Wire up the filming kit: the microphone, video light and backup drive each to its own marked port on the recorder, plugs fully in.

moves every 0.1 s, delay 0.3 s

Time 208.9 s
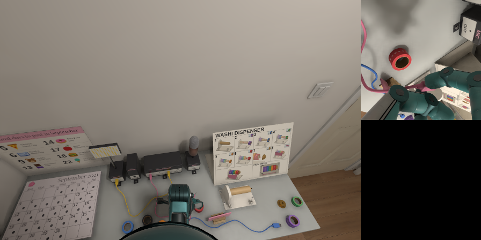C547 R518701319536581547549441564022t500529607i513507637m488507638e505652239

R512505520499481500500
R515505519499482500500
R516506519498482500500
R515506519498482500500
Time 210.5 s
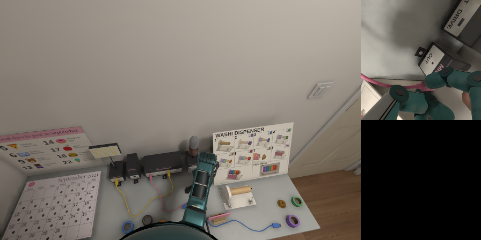C547 R529707349491585552485447583022t500530607i513507638m488507638e513648271

R499513501501500499500
R498517502501501499500
R497520502501501499500
R497520503
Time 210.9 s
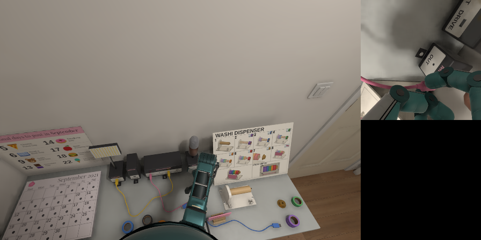C547 R529710350491584553485446583022t500529607i513507638m488507638e513648271

R498520503501501499500
R498515505
R498510507501500500500
R498505508501500500500
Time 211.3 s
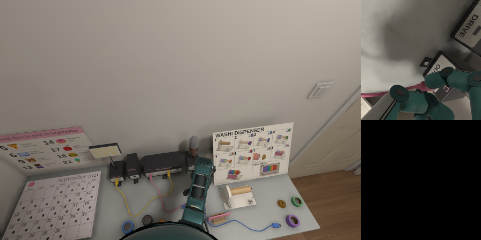C547 R528719351493584554486445583022t500530607i513507638m488507638e512647272

R499502507
R499501506
R499500505
R499499505
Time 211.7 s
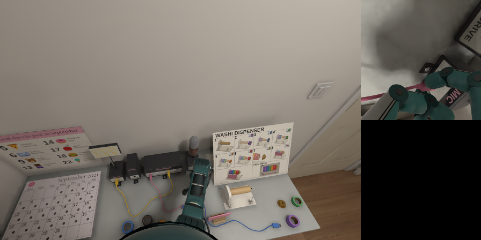C547 R527722354493583555486445582022t500530607i513507638m488507638e513646275

R499500505
R499500506
R500500507
R499499508
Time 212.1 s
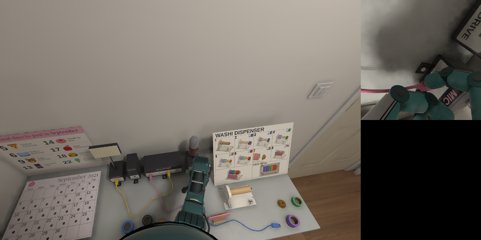C547 R527722356493583555486445582022t500530607i513507637m488507638e513645278

R499499509
R499499509
R499498510
R499499510
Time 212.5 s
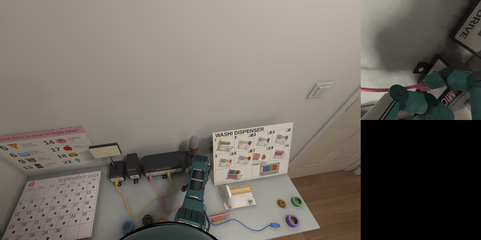C547 R526722358493584554486445583022t500530607i513507637m488507638e513644280

hold
hold
hold
hold
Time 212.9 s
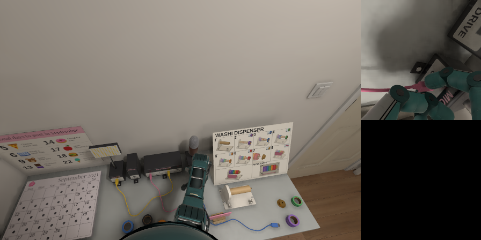C547 R526722359493583555486445582022t500529607i513507637m488507638e513643281

hold
hold
R500499504
hold
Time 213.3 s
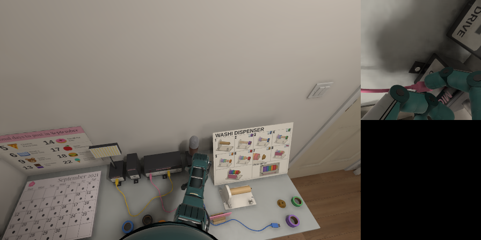C547 R526722360493583555486445582022t500530607i513507637m488507638e513643282

hold
hold
hold
hold
hold
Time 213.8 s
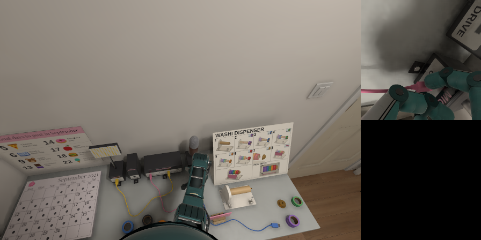C547 R526722360493583555486445582022t500529607i513507637m488507638e513643282

hold
hold
hold
hold
Rt500499501
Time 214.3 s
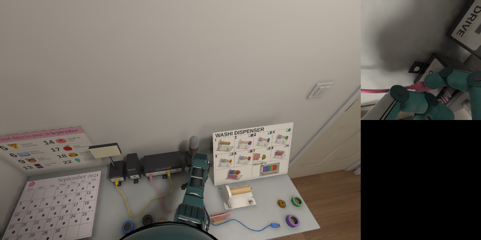C547 R526722360493583555486445582022t500530607i513507637m488507638e513643282

Ri491495494m509495494
hold
hold
Rt500499501
hold
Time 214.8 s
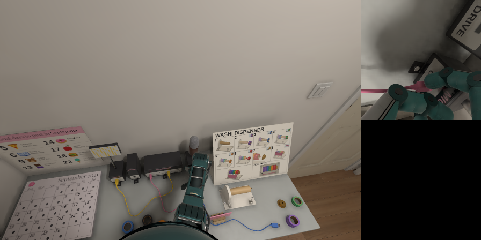C547 R526722360493583555486445582021t500529608i512507637m488507638e513643282

Ri498499499m502499499
Ri501500500m499500500
Ri502501501m498501501
Rt500500499
Ri502501501m498501501
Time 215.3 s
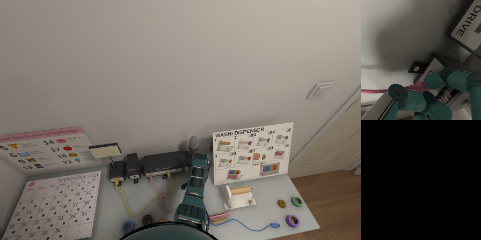C547 R526722360493583555486445582021t500528609i513507637m488507638e513643282

Rt500501498i502501501m498501501
Rm498501501
Ri502501501m498501501
Rt500499500i502501501m498501501
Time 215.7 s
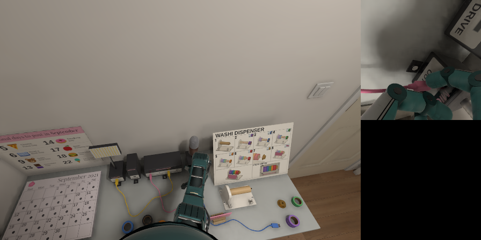C547 R526722360493583555486445582024t500528608i515508638m486508639e513643282

Rt500499501i502501501m498501501
Ri502501501m498501501
Rt500499500i502501501m498501501
Rt500500499i502501501m498501501
R500500500t500501499i512507506m488507506
R501498494t500502500i520511508
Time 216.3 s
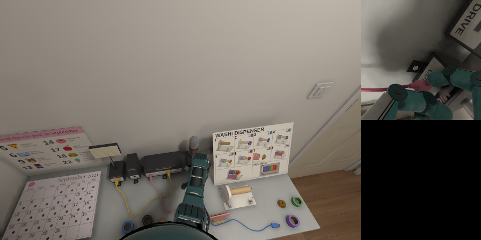C547 R526722360493583555486445582028t500527607i517510639m482510641e513643282

R501495487t500502500i520512507
R501495487i515508505m497502503
Ri500500505m500500504
Ri493496504m501499505
Ri490494503
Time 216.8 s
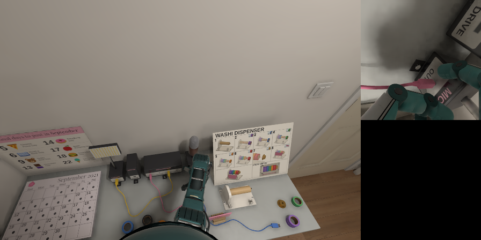C547 R527720356493583555486445582053t500529607i536521648m471517647e513645277

hold
Rm501499501
Ri488493500m511494501
Ri486492499m515491498
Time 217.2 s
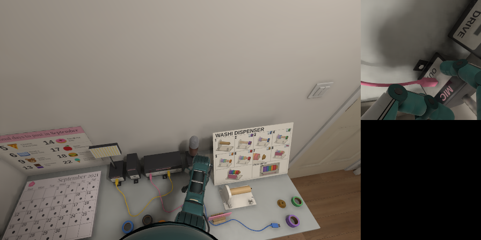C547 R527720356493583555486445582048t500530607i530517652m472516651e513646276

Ri482490494m518490494
Ri481489491m519489491
Ri482490491m517490491
Ri483490490m517490490
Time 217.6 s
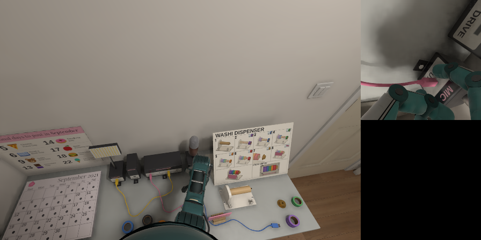C547 R527720356493583555486445582031t500530607i518511652m483510652e513646277

Ri482490488m518490487
hold
hold
Rt500500499
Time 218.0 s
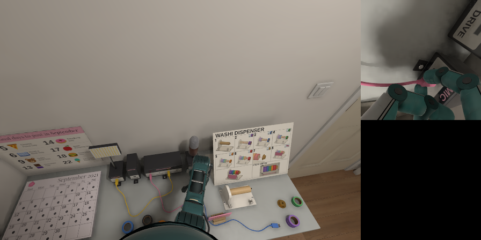C547 R527720356493583555486445582020t500530607i511507649m490506649e513645276

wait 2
R500500501
R500499503
R500499505
R499498508
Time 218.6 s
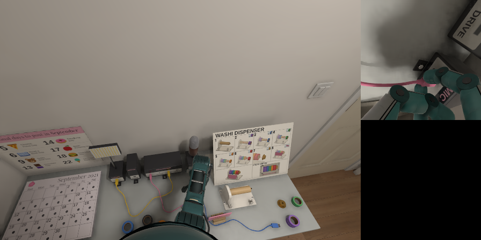C547 R527720356493583555486445582020t500530606i511507649m490506648e513645277

R499498510
R499498512
R498498515
R498497516
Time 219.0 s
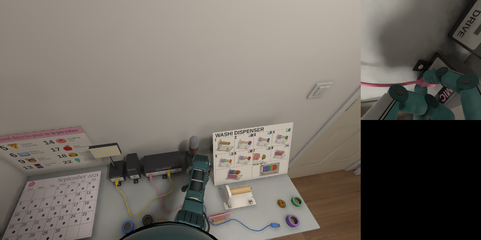C547 R526720357493584554486445583019t500530606i511506649m490506648e513645279

R498497515
R498495515
hold
Rt500500501
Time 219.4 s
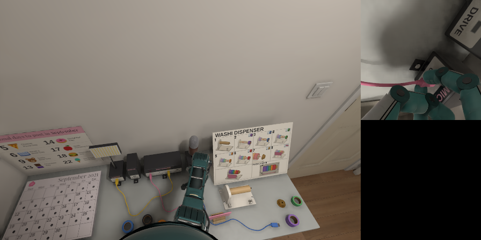C547 R526720359493584554486446583020t500530606i511506648m490506648e513644281

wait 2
R499497511
R500498506
R500499502
R500500499
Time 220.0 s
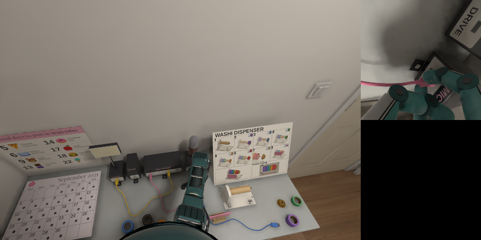C547 R526720359493584554486446583020t500530607i511506648m490506648e513644282

hold
R500499500
hold
hold
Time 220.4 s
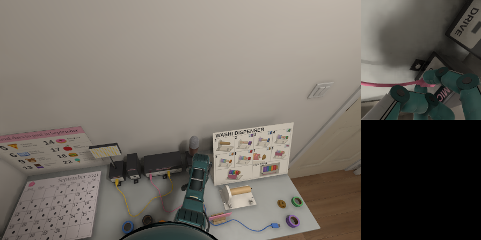C547 R526720357493583555486445582020t500530607i511506648m490506648e513645278

Ri499500497m501499496
Ri510506498m490506498
hold
Ri510506498m490506498
Rt500500499i506504502m493504503
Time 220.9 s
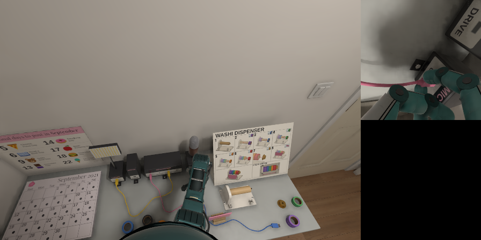C547 R526720357493583555486445582021t500530607i512507648m489507647e513645278

R500501499i501500505m499501505
Ri495497504m504498504
Ri496498504m504498504
hold
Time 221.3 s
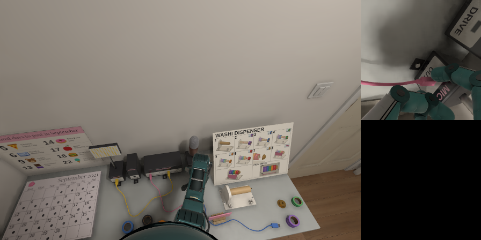C547 R526720357493583555486445582038t500530606i523513648m477513648e513645278

Rt500500501
hold
hold
R501492495
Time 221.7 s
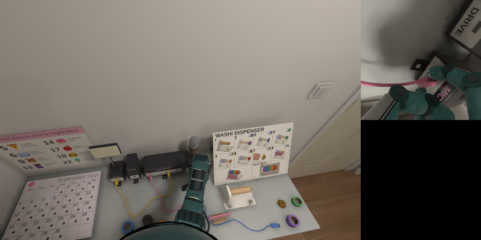C547 R526720357493583555486445582033t500530606i519511652m481511652e513645278

R501484488
R498480477500497500500
R494478469500494501500
R488483464499492501500
R484489463499490501500
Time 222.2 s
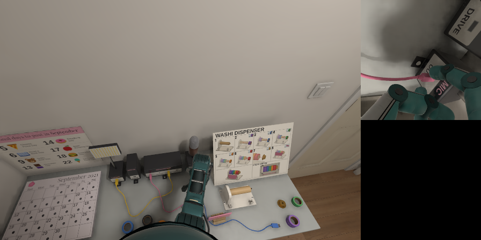C547 R526714352492583555484445582033t500530607i519511652m481511652e512648271

R484493467499490501500
R487495473500491501500
R490497479500493501500
R493498485500495500500
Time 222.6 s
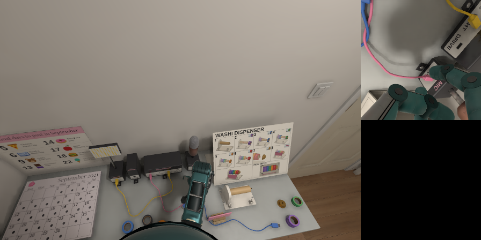C547 R521709338485584553476445580033t500530607i519511652m481511652e508651257

R496499493
hold
R500500500
R500500500
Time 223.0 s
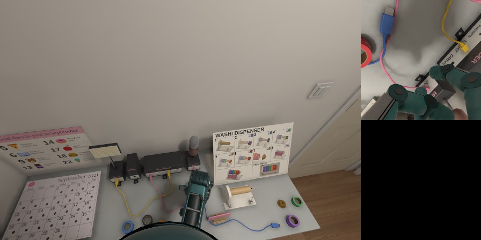C547 R517707330480584551469445578033t500530607i519511652m481511652e506652250

Rt500489511i501500492m499501492
R500501499499496500500t500463525i503502484m497502484
R500501498499492500500t500449527m496502486
R501502498500487500500t500461518
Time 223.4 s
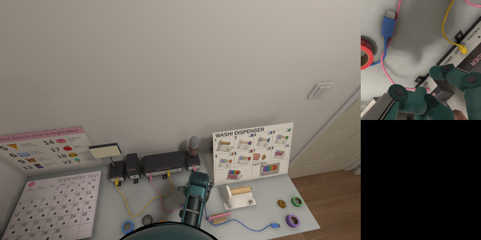C547 R517707330480584551469445578032t500529607i519511652m481511652e506652250

R501503497500483500500t500476508
R501503497500482500500
R500502497500482500500
R500502497500482500500t500499499
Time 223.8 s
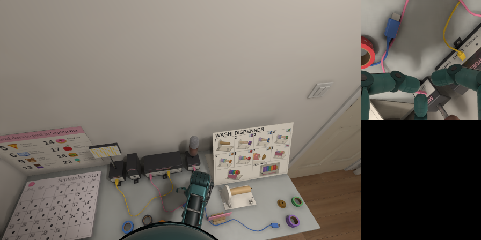C547 R517708328471584546455446571031t500479637i522513636m478513637e507652251

R501503497500482499500
R501503497499482499500
R500503497500482500500
R500503497500482500500
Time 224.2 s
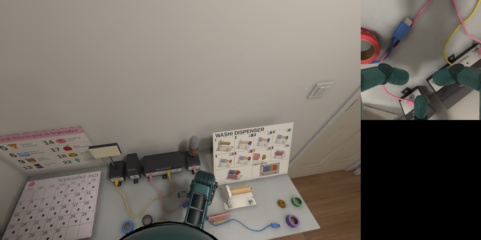C547 R517709327460584536437446556035t500474637i522513636m478513637e508652253

R500503497500483499500
R500503497500482499500
R500503497500482500500
R500502497499482500500
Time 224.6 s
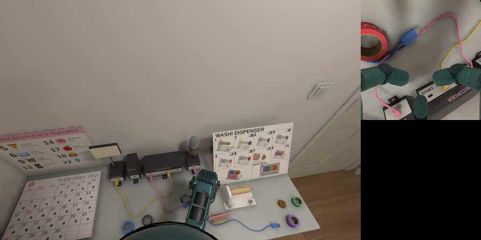C547 R517710325452584525425446539035t500474637i522513636m478513637e509651256

R500503497500482499500
R500504498500482499500
R500504498500482500500
R500504499500482500500
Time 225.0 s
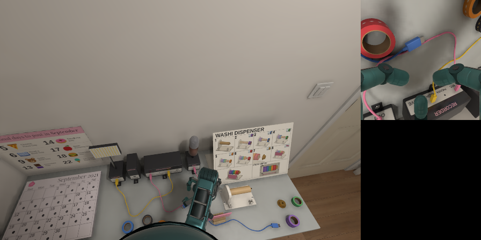C547 R517712324448585510417447517035t500474637i522513636m478513637e510651259

R500506499500482500500
R499506499500482500500
R499506498500482500500
R499505498500482500500
